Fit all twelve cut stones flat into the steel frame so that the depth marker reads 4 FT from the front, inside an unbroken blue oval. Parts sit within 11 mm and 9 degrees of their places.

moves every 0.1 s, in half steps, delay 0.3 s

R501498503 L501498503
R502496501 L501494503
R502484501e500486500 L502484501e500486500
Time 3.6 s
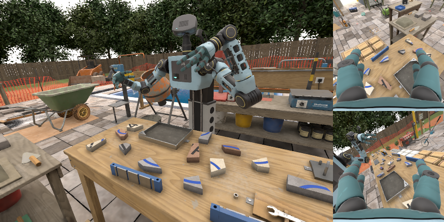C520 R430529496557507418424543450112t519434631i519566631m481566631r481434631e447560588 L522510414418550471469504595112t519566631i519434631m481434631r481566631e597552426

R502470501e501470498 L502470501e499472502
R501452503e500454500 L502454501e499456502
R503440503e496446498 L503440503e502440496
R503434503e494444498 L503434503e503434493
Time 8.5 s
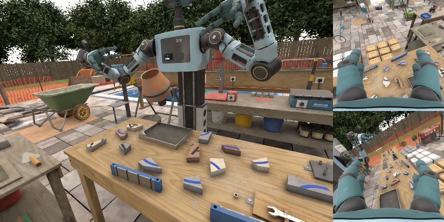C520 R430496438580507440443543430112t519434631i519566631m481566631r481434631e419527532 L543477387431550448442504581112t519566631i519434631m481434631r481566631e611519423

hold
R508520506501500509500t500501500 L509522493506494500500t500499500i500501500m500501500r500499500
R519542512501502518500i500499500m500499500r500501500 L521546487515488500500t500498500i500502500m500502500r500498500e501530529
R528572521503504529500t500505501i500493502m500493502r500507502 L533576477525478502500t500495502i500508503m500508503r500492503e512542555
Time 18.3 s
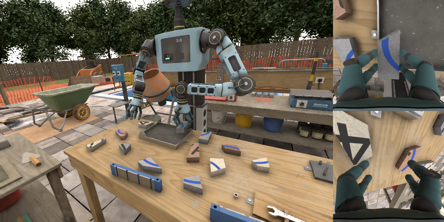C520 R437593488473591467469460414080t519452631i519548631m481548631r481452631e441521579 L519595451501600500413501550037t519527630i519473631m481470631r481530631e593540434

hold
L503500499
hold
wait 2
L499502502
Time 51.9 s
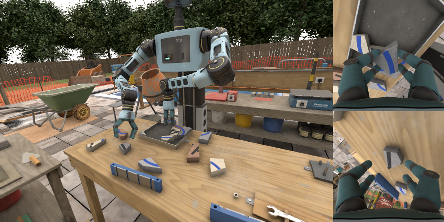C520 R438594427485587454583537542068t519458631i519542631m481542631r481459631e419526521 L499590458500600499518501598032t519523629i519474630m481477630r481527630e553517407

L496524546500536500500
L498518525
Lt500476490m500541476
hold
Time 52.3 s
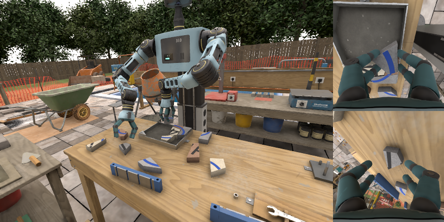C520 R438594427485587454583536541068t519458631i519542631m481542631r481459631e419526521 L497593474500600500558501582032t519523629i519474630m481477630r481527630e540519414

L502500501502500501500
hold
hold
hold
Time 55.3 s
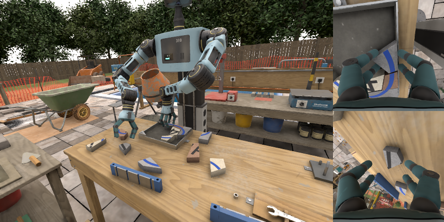C520 R438594427485587454583536541068t519458631i519542631m481542631r481459631e419526521 L497604478500600500565500576039t519527630i519471630m481473630r481531631e538524419

Lt500503500r500500501
Lt500503501m500497500
Li500499500r500501500
Lt500502501i500499501
Lm500499501
L502496501i500499500r500501500
L502474501t500501500i500499500m500499500
L504448495500496500500t500503500i500497500m500497500r500503500
L514422478501484503500i500497500
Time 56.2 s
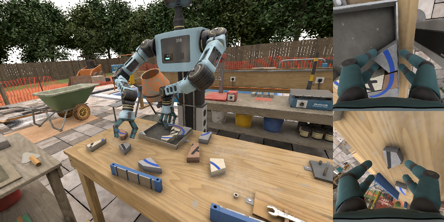C520 R438594427485587454583536541068t519458631i519542631m481542631r481459631e419526521 L497604478500600500565500576047t519532631i519468631m481469631r481532631e538524419

L528412453501470503500t500505500i500494500m500494500r500505500
L545424419501450509500
L560444393501434518500t500505500i500495500m500495500r500506500e639464428
L571468373500422530500t500504500i500496500m500496500r500505500e684468439
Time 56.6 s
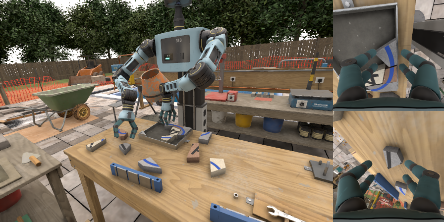C520 R438594427485587454583536541068t519458631i519542631m481542631r481459631e419526521 L498597477500600500563500578051t519534631i519466631m481466631r481534631e539521416

L575484367499416539500t500505500i500495500m500495500r500506500
L575494367496414535500t500505500i500495500m500495500r500505500
L575498369495414528500t500505500i500495500m500495500r500505500
L573500368493414521500t500505500i500495500m500495500r500505500
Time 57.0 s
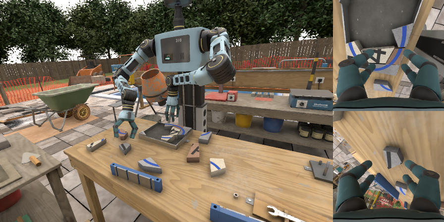C520 R438594427485587454583536542068t519458631i519542631m481542631r481459631e419526521 L506586460490600499532504595062t519539631i519461631m481461631r481539631e560515404

L571500367494414515500t500505500i500494500m500494500r500505500
L571500367494414508500r500504500
L571500367498414506500r500503500
L569500366500416506500
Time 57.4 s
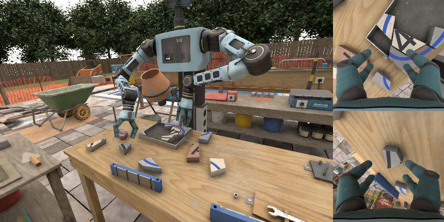C520 R439594427485587454583537542068t519458631i519542631m481542631r481459631e419526521 L518585437475596488481507598073t519545631i519456631m481456631r481545631e592508404

L569500366501416507500
L569502366501416509500
L568508368502418512500
L561518380501426513500
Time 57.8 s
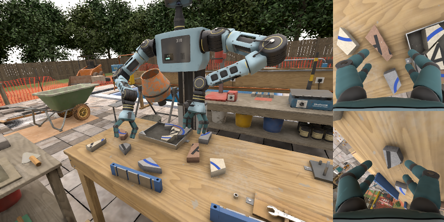C520 R438594427485587454583536542068t519458631i519542631m481542631r481459631e419526521 L530585414480595475435506576081t519548631i519452631m481452631r481548631e608500410

L553528399500436511500
L537536429499454508500e490500492
L522538457498472504500e485508489
L510526480499488502500
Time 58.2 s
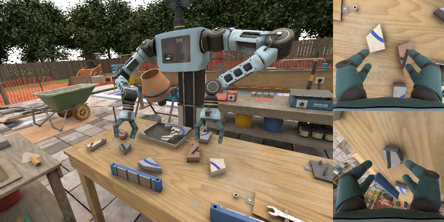C520 R438594427485587454583537542068t519458631i519542631m481542631r481459631e419526521 L542587391487594469407500537081t519549631i519451631m481451631r481549631e614495414

hold
L501502503
hold
hold
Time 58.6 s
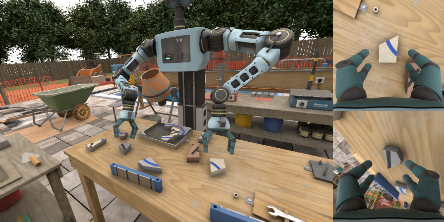C520 R438594427485587454583537542068t519458631i519542631m481542631r481459631e419526521 L548593381491594467401496516081t519549631i519451631m481451631r481549631e613496413

hold
hold
L497498503
hold
hold
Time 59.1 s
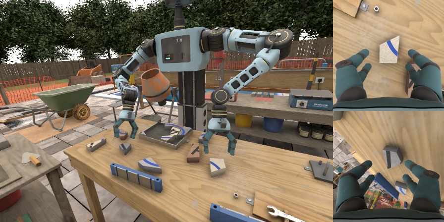C520 R438594427485587454583537542068t519458631i519542631m481542631r481459631e419526521 L548594381491594466401496515081t519549631i519451631m481451631r481549631e613496413

hold
hold
L499506497512498497500t500497500i500504500m500504500r500496500
L497514492529498493500t500491500i500513500m500513500r500487500
L495524487542498487500t500496500i500505500m500505500r500495500
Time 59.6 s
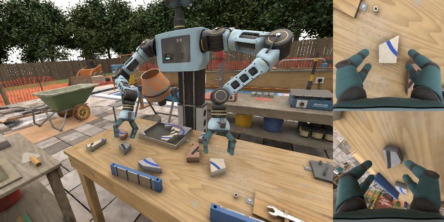C520 R438594427485587454583537542068t519458631i519542631m481542631r481459631e419526521 L547594381491594466401496516081t519549631i519451631m481451631r481549631e613497412

L494532484549500488500t500487500i500518499m500518499r500481499
L494536489541500489500t499500500i500498500m500499500r500501500
L494536493529500493500t500502500
L496536498517500496500r500508500
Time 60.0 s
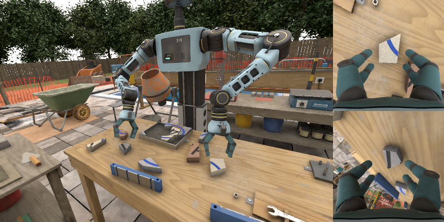C520 R439594427485587454583537541068t519458631i519542631m481542631r481459631e419526521 L547596380495598479401498514067t519543631i519459631m481459631r481541631e609498410

L500536500m500496500
L501530503i500499500
L501522503t500494500i500506500m500506500r500494500
Lt500488500i500512500m500512500r500488500
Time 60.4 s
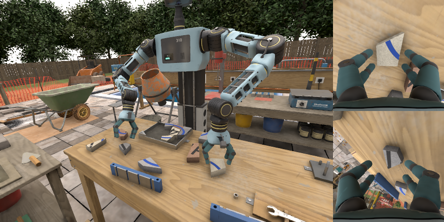C520 R438594427485587454583537542068t519458631i519542631m481542631r481459631e419526521 L546603378500600499401500514067t519542631i519459631m481460631r481541631e601502406

Lt500488500i500512500r500488500
Lt500498500i500504500m500505500r500496500
Lt500486497i500522495m500523495r500480495
Lt500473492i500540485m500541485r500462486
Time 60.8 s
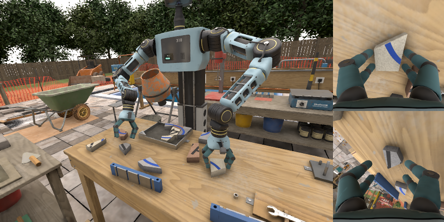C520 R438594427485587454583537542068t519458631i519542631m481542631r481459631e419526521 L546607378500600501401500514058t519537631i519462631m481463631r481537631e599504406

Lt500467489i500547479m500548478r500454479
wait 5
L501496503
hold
hold
hold
L501474503
L498450506
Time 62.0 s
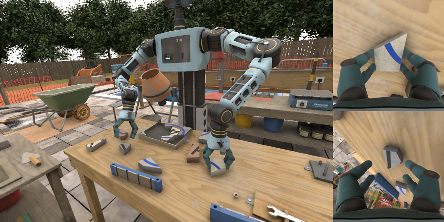C520 R439594427485587454583537542068t519458631i519542631m481542631r481459631e419526521 L546607378500600500401500514051t519534631i519466631m481466631r481532631e599504406

L490424520498494499500
L476416542500488500500
L457424571500478500500
L443444595500472500500e496488494
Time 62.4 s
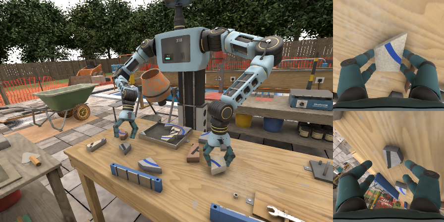C520 R438594427485587454583537542068t519458631i519542631m481542631r481459631e419526521 L546603378500600500401500514051t519534631i519466631m481466631r481532631e601502406

L431466612500466500500
L428482619500464500500
L427492621502464501500
L427496621502464501500
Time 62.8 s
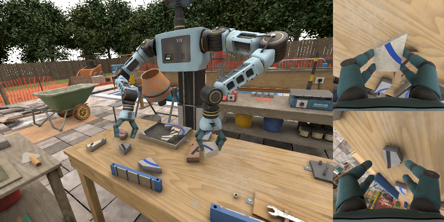C520 R439594427485587454583537542068t519458631i519542631m481542631r481459631e419526521 L539591390500600500400500501051t519534631i519466631m481466631r481532631e604498407

L427498621502464501500
L427498621500464500500
L427498621500464500500
L427496621502464501500e407550500
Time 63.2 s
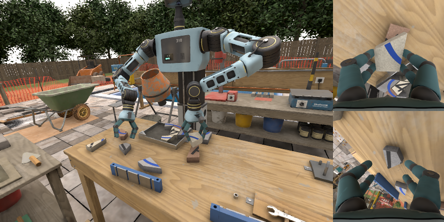C520 R438594427485587454583537542068t519458631i519542631m481542631r481459631e419526521 L526590410500600500402500480051t519534631i519466631m481466631r481532631e597502404

L427496621502464501500
L428496619502464501500
L428498619502464501500
L428498619499464502500
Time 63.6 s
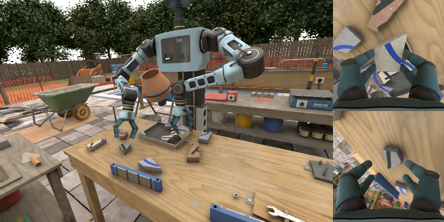C520 R438594427485587454583537542068t519458631i519542631m481542631r481459631e419526521 L514590431500600500409500459051t519534631i519466631m481466631r481532631e583511403

L430498620499464502500
L430496620499464502500
L430498620502464501500
L431502618502464501500
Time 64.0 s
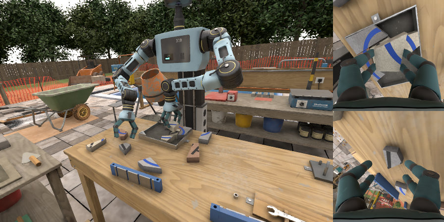C520 R438594427485587454583536542068t519458631i519542631m481542631r481459631e419526521 L501590451500600500420500441051t519534631i519466631m481466631r481532631e565521407

L435508609502466501500
L444514596499470502500
L460522570499478502500
L477526545499486502500
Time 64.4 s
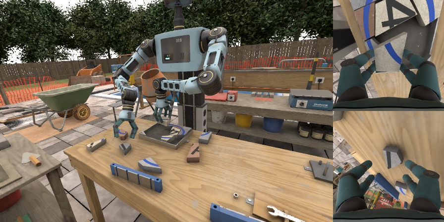C520 R438594427485587454583536541068t519458631i519542631m481542631r481459631e419526521 L488591471501600500434501425051t519534631i519466631m481466631r481532631e548530420

L491520520
hold
L502500501
hold
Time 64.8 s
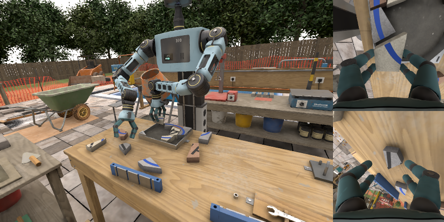C520 R438594427485587454583536541068t519458631i519542631m481542631r481459631e419526521 L481595483501600500445500417051t519534631i519466631m481466631r481532631e538534432

hold
L502498501
hold
L503500499
L504500500
hold
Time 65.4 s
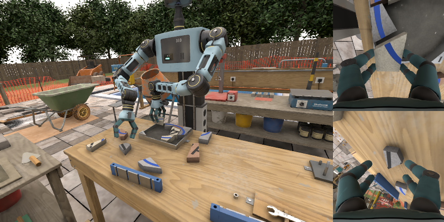C520 R438594427485587454583536541068t519458631i519542631m481542631r481459631e419526521 L481595483500600500445500417051t519534631i519466631m481466631r481532631e538535433

L504498500
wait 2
R500506494518500494500t500502500i500497500m500496500r500504500 L504502500
R497512488538500488500t500508499i500487499m500487499r500513499 L506508500
R493520480555500482500t500504500i500496500m500496500r500504500 L506514500
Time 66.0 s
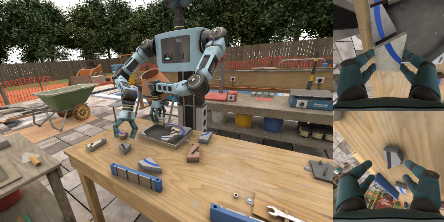C520 R438594427485587454583536541068t519458631i519542631m481542631r481459631e419526521 L481596483500600500445500417051t519534631i519466631m481466631r481532631e538535433

R494526478563500479500t500506499i500491499m500491499r500509499 L504518500
R497532481558500481500t500501500i500501500m500501500r500499500 L503520499
R499538487546500484500 L502522501
R500540494528500490500 L504520506
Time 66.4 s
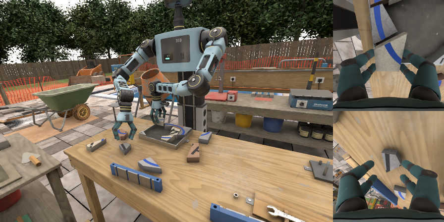C520 R437596426490595469585524547055t519463631i519535631m481534631r481466631e421525513 L481597483500600500445500417051t519534631i519466631m481466631r481532631e539535433

R503538499 L504518510
R501530503 L506514511
R501520503t500506500i500494500m500494500r500506500 L504510510
R501510503t500512500i500488500m500488500r500512500 L504506506
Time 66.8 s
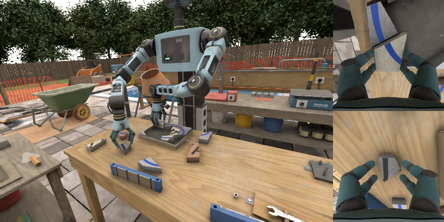C520 R437603423500600498586501551054t519464631i519535631m481534631r481466631e429525497 L481601483500600500445500417051t519534631i519466631m481466631r481532631e539536434

R502504501t500512500i500488500m500488500r500512500 L503506503t500476493i500537486m500538486r500465487
Rt500503500m500499500r500508500 Lt500492499i500513498m500514498r500487498
Rt500511497i500484496m500481495r500515496 Lt500501500i500499500m500499500r500501500
Rt500523491i500467485m500463484r500532486 Lt500503500i500497500m500497500r500503500
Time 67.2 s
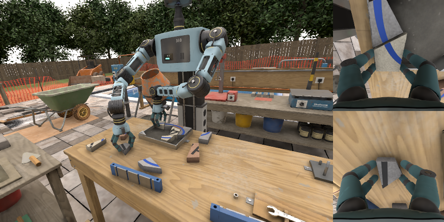C520 R437608424501600500586499550045t519470631i519531631m481531631r481470631e431526495 L482604485500600500445500417051t519534631i519466631m481466631r481532631e539537435

Rt500532485i500456474m500452473r500542475 Lt500503500i500496500m500496500r500503500
Rt500526489i500463481m500461481r500535482
Rt500522493i500469486m500467486r500529487
Rt500521493 Lr500503500
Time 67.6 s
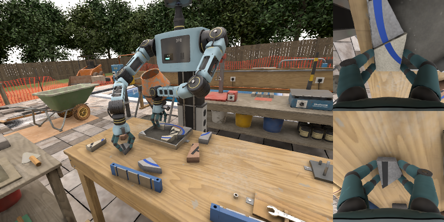C520 R437608423501600500586500550037t519472631i519526631m481528631r481476631e431526495 L482604485500600500445500417056t519536631i519464631m481463631r481535631e539537435

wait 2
R502476501 L502474501500502500500
R505452504 L505446498500504500500t500502500i500499500m500499500r500502500
R516424513500510500500t500523492i500466484m500464484r500531485 L523420486501514503500
R533414529500522500500 L545412469500528504500t500503500i500497500m500498500r500503500
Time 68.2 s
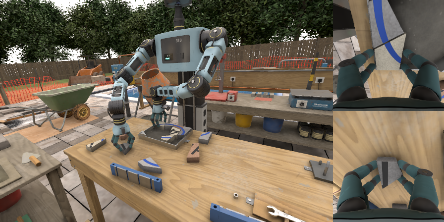C520 R437608423501600500586499550037t519473630i519526631m481527631r481476630e431526495 L482604485500600500445500417060t519538631i519461631m481461631r481538631e539537435

R559422551500538500500t500526490i500462481m500460481r500535482 L580424445499546513500m500498500
R581442571502552501500t500529488i500459477m500457477r500539478 L605444427498562521500t500503501i500497500m500497500r500503500
R596466586502564501500t500530487i500457475m500455475r500541476 L623468415495572522500
R602482593502568501500 L629484411490578520500t500502500i500497500m500497500r500503500
